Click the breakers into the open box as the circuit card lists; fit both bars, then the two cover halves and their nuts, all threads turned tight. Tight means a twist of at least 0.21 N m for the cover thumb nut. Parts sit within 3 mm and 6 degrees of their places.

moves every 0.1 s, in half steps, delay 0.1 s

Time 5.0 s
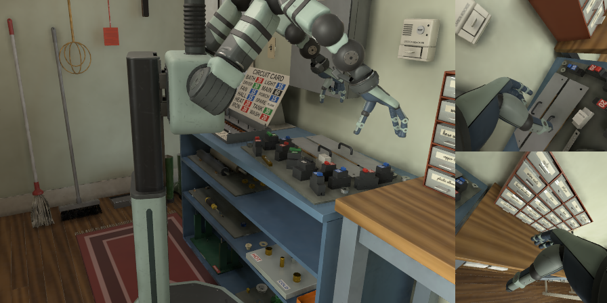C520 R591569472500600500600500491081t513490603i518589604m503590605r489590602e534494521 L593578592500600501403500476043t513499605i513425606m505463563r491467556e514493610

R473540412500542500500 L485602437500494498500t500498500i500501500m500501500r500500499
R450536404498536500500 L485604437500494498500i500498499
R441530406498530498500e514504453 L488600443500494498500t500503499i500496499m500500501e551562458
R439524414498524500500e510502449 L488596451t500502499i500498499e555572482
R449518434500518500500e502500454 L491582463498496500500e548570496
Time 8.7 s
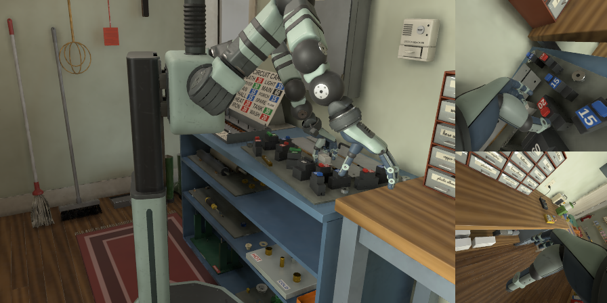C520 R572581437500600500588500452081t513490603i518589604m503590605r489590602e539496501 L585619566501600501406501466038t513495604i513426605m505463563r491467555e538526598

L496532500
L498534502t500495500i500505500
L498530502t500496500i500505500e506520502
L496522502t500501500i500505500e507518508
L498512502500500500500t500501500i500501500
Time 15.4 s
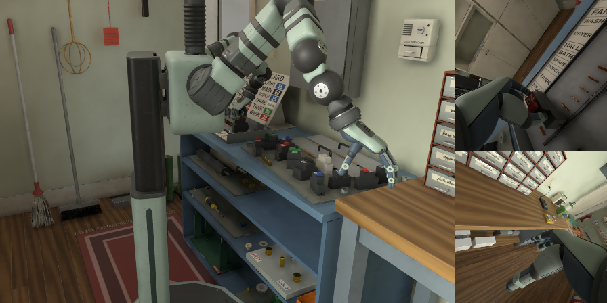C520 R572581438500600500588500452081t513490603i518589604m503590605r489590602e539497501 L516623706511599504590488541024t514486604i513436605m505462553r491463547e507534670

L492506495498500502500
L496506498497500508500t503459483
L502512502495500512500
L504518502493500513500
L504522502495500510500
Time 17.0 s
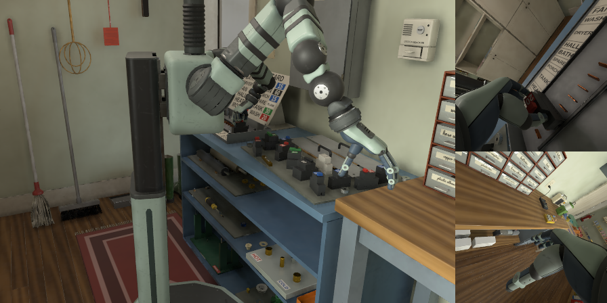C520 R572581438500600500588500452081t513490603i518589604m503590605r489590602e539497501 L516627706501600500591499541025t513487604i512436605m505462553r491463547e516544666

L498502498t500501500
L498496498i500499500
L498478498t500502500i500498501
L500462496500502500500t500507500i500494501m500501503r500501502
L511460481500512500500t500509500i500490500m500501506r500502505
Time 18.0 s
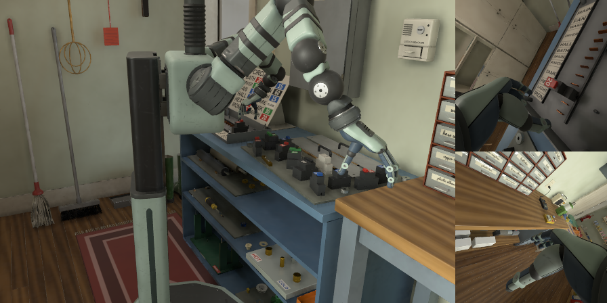C520 R572580438500600500588500452081t513490603i518589604m503590605r489590602e539497501 L527616693501600500600499510040t513497604i512424606m505464561r491466554e519527658

L580496395500572500500m500500501
L578498394498572500500
L572498392498572500500
L567500386500574500500
L559500383500574498500
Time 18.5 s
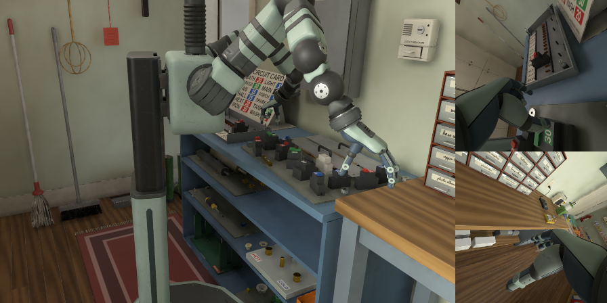C520 R572581438500600500588500452081t513490603i518589604m503590605r489590602e539497501 L551614661500600499579500439039t513496604i513426605m505464562r491466555e531517631

L551498380500572498500
L540498374500574500500
L530500373500572500500
L520500374500568498500
L513504379500566498500e488484429
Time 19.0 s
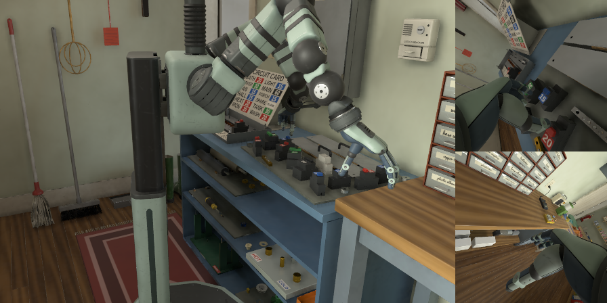C520 R572581437500600500588500452081t513490603i518589604m503590605r489590602e539497501 L563613627499600501521501402039t513496604i513426605m505464562r491466555e532512606

L508510393498558498500e494498452
L505514415498546498500e504512478
L504520446500530498500e512520497
L502522472500516498500e512520505
L499516488e506510506
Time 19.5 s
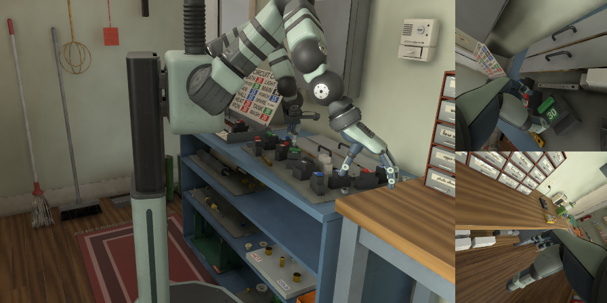C520 R572581437500600500588500452081t513490603i518589604m503590605r489590602e539496501 L565616604501600501479501402039t513496604i513426605m505464562r491466555e533515599

hold
hold
hold
hold
hold
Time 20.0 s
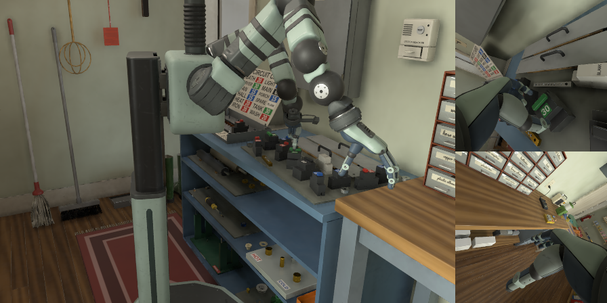C520 R572581437500600500588500452081t513490603i518589604m503590605r489590602e539496501 L565618602501600501476501403039t513496604i513426605m505464562r491466555e534518600

L498502504
L496504506
hold
hold
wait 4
L498514504t500497500i500503500
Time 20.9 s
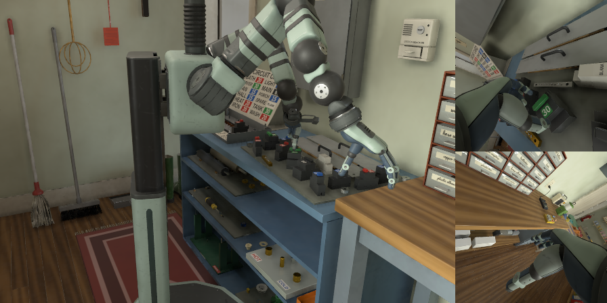C520 R572581437500600500588500452081t513490603i518589604m503590605r489590602e539496501 L565618603501600501476501403039t513496604i513426605m505464562r491466555e534518600

L498526504t500495500i500504500
L498534504i500504500
L500536504t500496500i500504500
L498530502t500496500i500505500
L496522502t500496500
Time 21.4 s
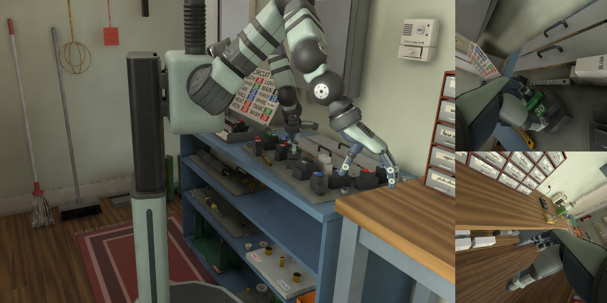C520 R572581438500600500588500452081t513490603i518589604m503590605r489590602e539496501 L565625604501600501476501403031t513491604i513431605m505464562r491466555e537524599

L498512502t500496500i500505500
Lt500501500i500505500
Li500505500
Lt500499500i500501500
Lt501482498i501515497m500500499r500500499
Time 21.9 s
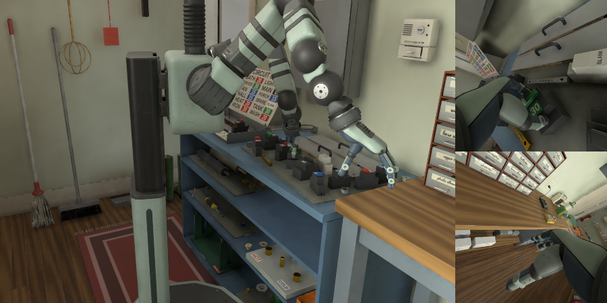C520 R572581437500600500588500452081t513490603i518589604m503590605r489590602e539496501 L565627604501600501476502403028t512491604i513436606m505464562r491466555e537525599

Lt503466492i504529490m500500498r500500497
Lt505457484i506538482m500500497
Lt504458484
Lt504458483i503539481m500500497r500500498
Lr500500498
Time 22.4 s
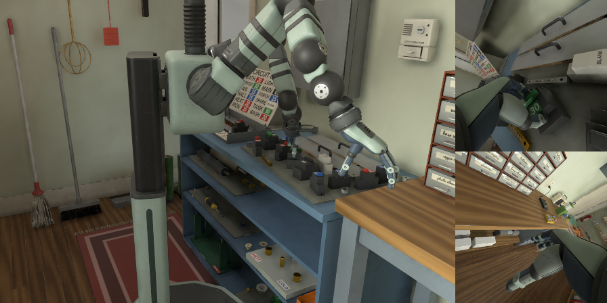C520 R572581437500600500588500452081t513490603i518589604m503590605r489590602e539497501 L566627604501600501476501403024t512487604i513438605m505464558r491466552e537525599

L496500502t506458483m500500497r500500498
L496484502
L498460504i505539481m500500498r500499498
L499430512500502500500
L496412524500506500500m500499498r500499498
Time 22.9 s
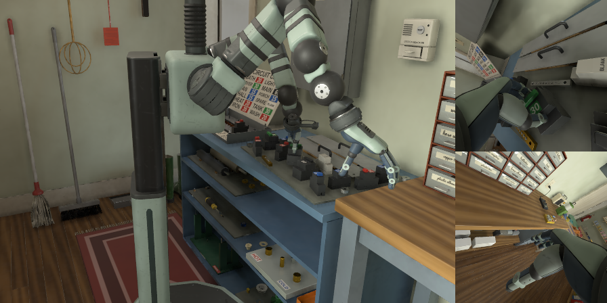C520 R572581438500600500588500452081t513490603i518589604m503590605r489590602e539496501 L565621604501600501476501403024t512487604i514438605m505464555r491465550e536521600

L492418557500510500500
L491438589500516500500r500499498
L489464613500520500500
L486484625500524500500
L478496628500524500500
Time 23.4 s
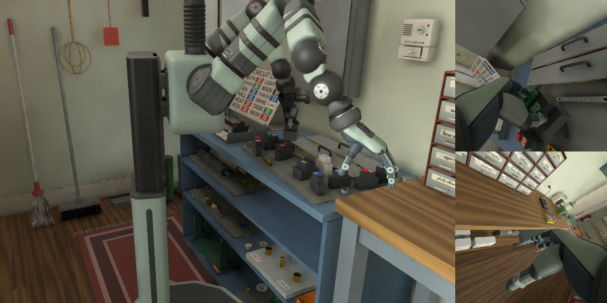C520 R572581438500600500588500452081t513490603i518589604m503590605r489590602e539496501 L563604626501600501463501407024t513487605i513438605m505463553r491464547e525504617

L468500625498524500500e435488623
L457500622498524500500e416496629
L447500620500526500500
L441502617500526502500
L438502611498524502500
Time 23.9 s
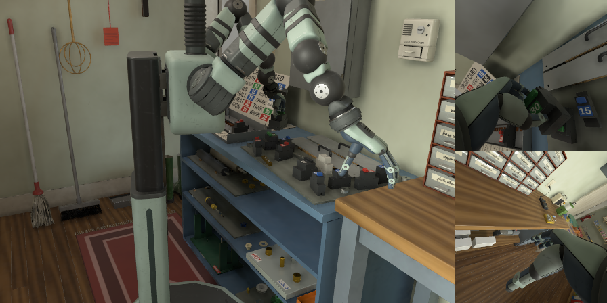C520 R572581438500600500588500452081t513490603i518589604m503590605r489590602e539496501 L551604663499600499440499420024t513487605i513438605m505463553r491464547e498503657

L447502586498520502500
L457502564498516502500
L462502551500514502500e421512522
L460506551500514504500e468464476
L449504566498516504500e504434446
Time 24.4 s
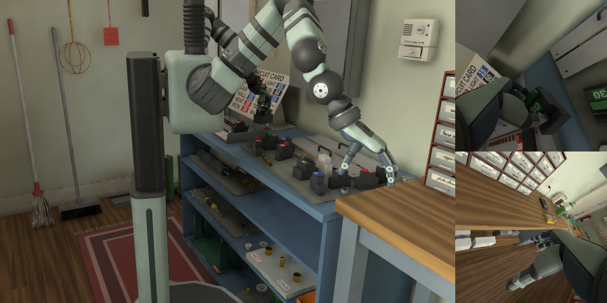C520 R572580438500600500588500452081t513490603i518589604m503590605r489590602e539497501 L540605680498600496429496430024t513487605i513438605m505463553r491464547e475509669

L438500583498520502500e502448454
L431500594496522502500t503458483m500499499e500476478
L424502602496522502500e511496493
L426504600498522502500e521510506
L435506587498522502500e523524518
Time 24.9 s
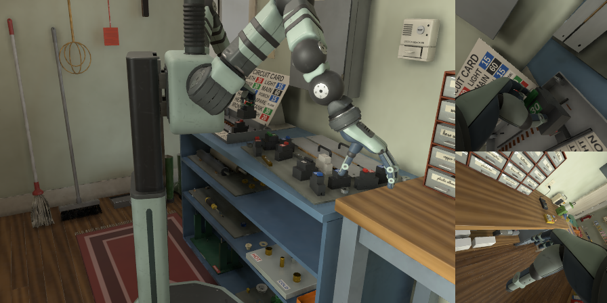C520 R572581438500600500588500452081t513490603i518589604m503590605r489590602e539497501 L521605705494600495417492445025t512487604i513438605m505462553r491464547e476501662

L449516568498516502500e524532524
L463530545500510502500e526538526
L480550522500506500500e528542524
L492564505e518544525
L498556496
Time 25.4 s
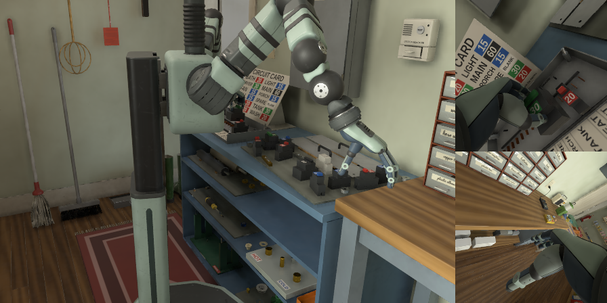C520 R572581438500600500588500452081t513490603i518589604m503590605r489590602e539497501 L511614719491599495411490456025t512487604i513438605m505462552r491464547e483511670

L498540496
L498522496
hold
L500500498
hold
hold
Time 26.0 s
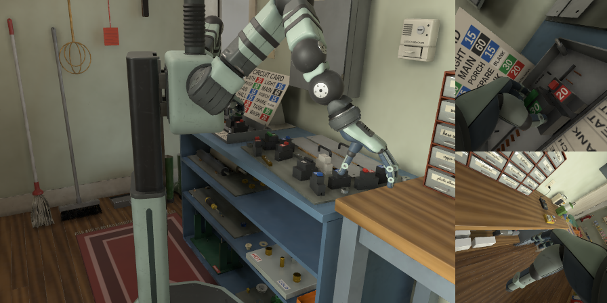C520 R572580438500600500588500452081t513490603i518589604m503590605r489590602e539497501 L511621719491600495411490456025t512487604i513438605m505462552r491464547e484518673

hold
L500498496
L500496494
hold
hold
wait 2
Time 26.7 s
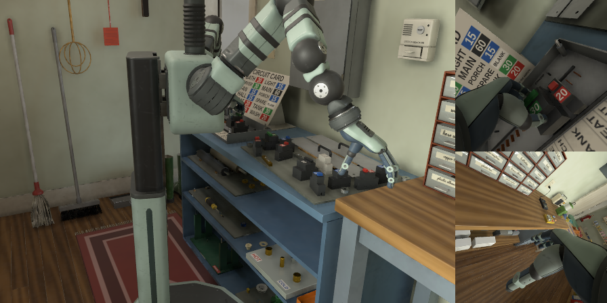C520 R572580438500600500588500452081t513490603i518589604m503590605r489590602e539497501 L511621718491600495411490456025t512487604i513438605m505462552r491464547e484518673

hold
L501504488
L503508482498502500500
L501512486
L500514494
L504512500
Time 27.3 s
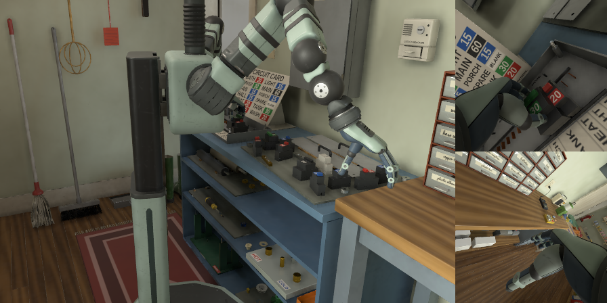C520 R572581438500600500588500452081t513490603i518589604m503590605r489590602e539497501 L512623716491599494411490457025t511487604i513438605m505462552r491464547e484518673

L508506501500500498500
L502506500503500492500
L494508496507500487500
L490514495507500487500
L492518495505500490500
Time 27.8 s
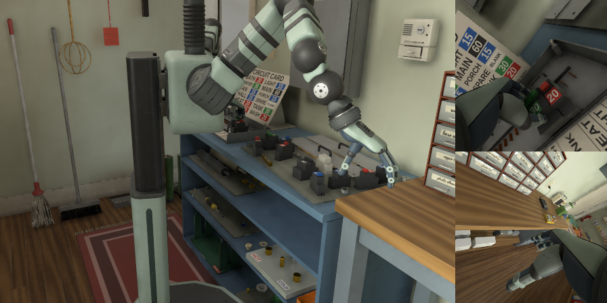C520 R572580438500600500588500452081t513490603i518589604m503590605r489590602e539497501 L512626716497600497410496456025t511487604i513438605m505462552r491464547e482521675

L494520496
L496524498t506458483i506538482
L496526498
L496526498498500500500
L496526498
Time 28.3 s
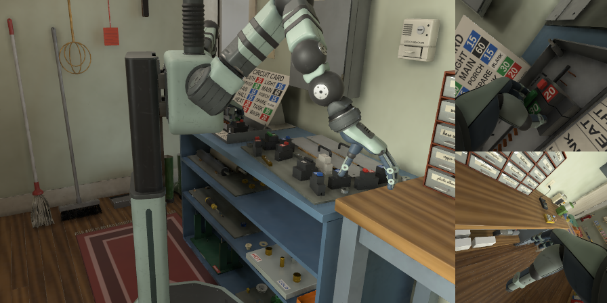C520 R572581437500600500588500452081t513490603i518589604m503590605r489590602e539497501 L512627716501600500410501457025t511488604i513438605m505462552r491464547e480523677

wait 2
L496520498t503477495i503521494
L496512498t500500501i500501500
L496508498t500501500i500499500
L496506496
L494500496t500499499i500499500
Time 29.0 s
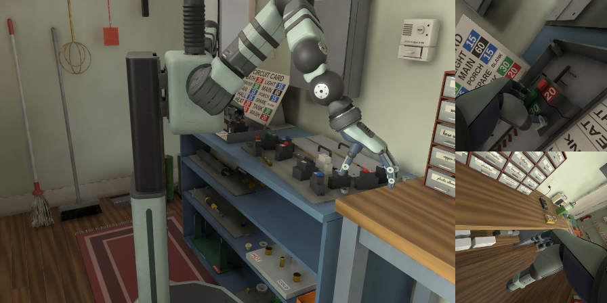C520 R572581438500600500588500452081t513490603i518589604m503590605r489590602e539497501 L512627716501600499410500457029t511491604i513437605m505462552r491464547e480522676

L496494496t500500499i500499500
L498478498t500504499i500496500
L500462496t501506500i500491500m500501504r500501504
L509460481t501506501i500488500m500502506r500502505
L525466464t502503501i500493500m500501505r500502506
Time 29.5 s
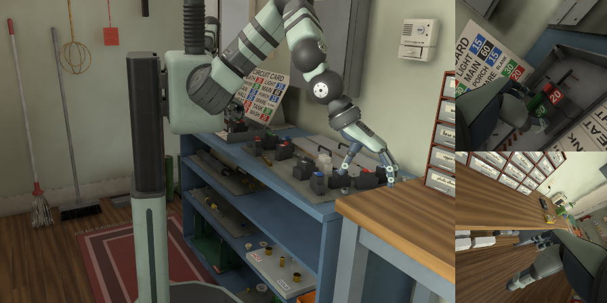C520 R572580438500600500588500452081t513490603i518589604m503590605r489590602e539497501 L512621715501600499410500456036t511495604i513430605m505462554r491465549e481519674

L546474440500502500500i500498500m500500505r500501504
L562480417t501499500m500500505r500500503
L571488404r500500502
L572494398500502500500e546462452
L574496396e550468450
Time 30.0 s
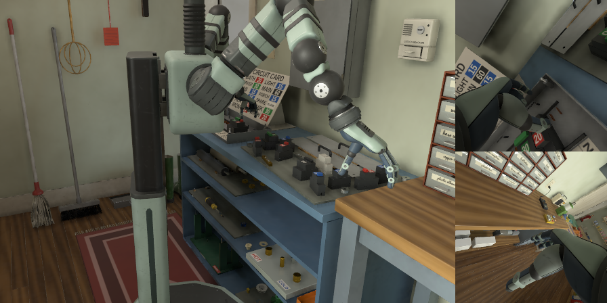C520 R572581438500600500588500452081t513490603i518589604m503590605r489590602e539497501 L528615695501600499410500457039t513496604i513425605m505463562r491466555e491508665

L572498398500502500500r500500501e558474443
L570500398e561478435
L568500394500502500500
L566500391500504500500
L562500391
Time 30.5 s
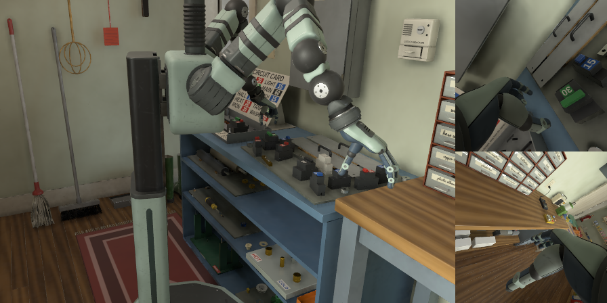C520 R572581438500600500588500452081t513490603i518589604m503590605r489590602e539497501 L550614664501600499409500459039t513496604i513425605m505463562r491466556e511502645

L560500389
L555502387500502500500
L555500385
L553500388
L549502386498502500500e510502397
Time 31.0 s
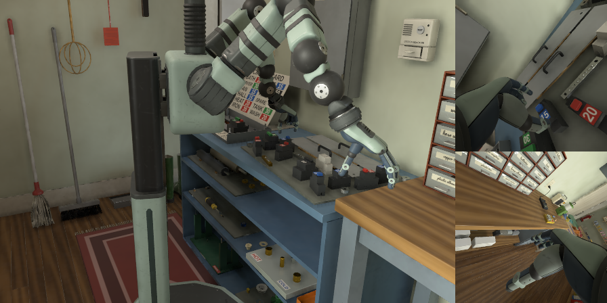C520 R572581438500600500588500452081t513490603i518589604m503590605r489590602e539497501 L565614636501600500408501460039t513496604i513425605m505463562r491466556e522502620

L547502384e501502440
L547500384500502500500e502504476
L547498384e509510483
L545498384500502498500e517520487
L543500382e525534492
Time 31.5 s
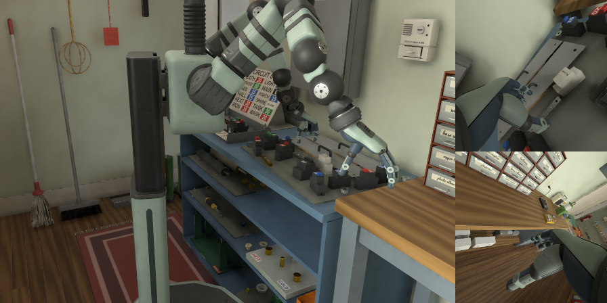C520 R572581438500600500588500452081t513490603i518589604m503590605r489590602e539496501 L579614600500600500408500462039t513496604i513425605m505463562r491466556e527506603

L543500384502502500500e532546494
L545500386e533556485
L544502390e532564473
L540506395e529572464
L533512411e521568458
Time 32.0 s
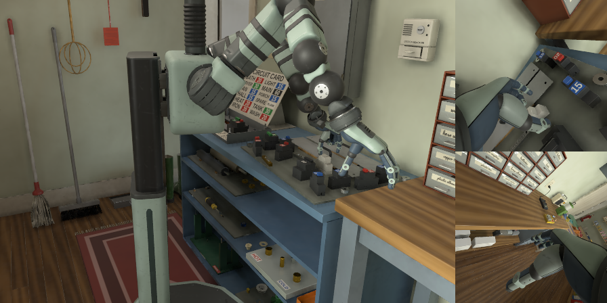C520 R572581437500600500588500452081t513490603i518589604m503590605r489590602e539497501 L591614571500600501407500463039t513496604i513425605m505463562r491466556e535519599

L527516430e513560459
L517518455e507546467
L508520475e505534482
L503514490e504520494
Le502506498
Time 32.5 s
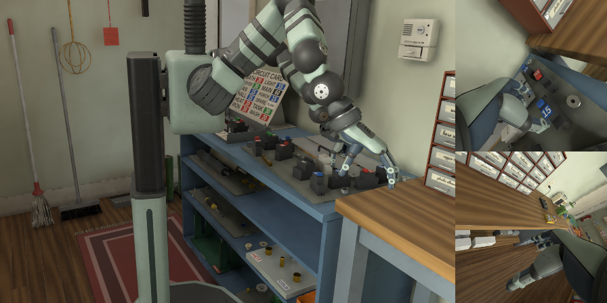C520 R572581437500600500588500452081t513490603i518589604m503590605r489590602e539496501 L597619556500600501407500463039t513496604i513425605m505463562r491466556e539536590

hold
hold
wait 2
L496500504
hold
hold
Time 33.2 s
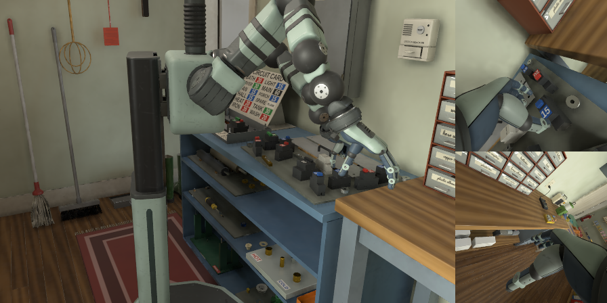C520 R572581437500600500588500452081t513490603i518589604m503590605r489590602e539496501 L597619556500600501407501463039t513496604i513425605m505463562r491466556e539536590

L498502502
hold
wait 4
L496512502t500496500i500504500
L496524502502500500500t500495500i500505500e502518504
L496532502t500495500i500505500e506532504
